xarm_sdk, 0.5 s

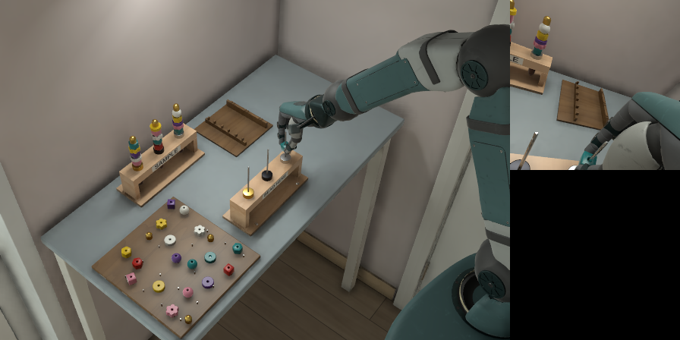R 586 -2 122, 6 18 -98, 96 -29 0, 4, tips 16 32 124, 16 59 126, 7 44 67. Base. Camera -91 673 1090, 51 -44 -74, -64 -76 2
arm.set_servo_cartesian([586.1, -1.5, 122.3, 179.8, -10.9, 73.2])
arm.set_gripper_position(39)
arm.move_thumb(15.6, 32.1, 124.3)
arm.move_index(15.7, 59.0, 125.7)
arm.move_middle(6.6, 43.9, 67.1)
base.move(0.0, 0.0, 0.0)

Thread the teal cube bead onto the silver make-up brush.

arm.set_servo_cartesian([585.8, -1.2, 101.0, 180.0, -3.1, 83.6])
arm.set_gripper_position(0)
arm.move_thumb(15.6, 34.1, 124.3)
arm.move_index(15.7, 57.0, 125.7)
arm.move_middle(6.5, 43.9, 66.9)
base.move(-0.3, 0.0, 0.0)
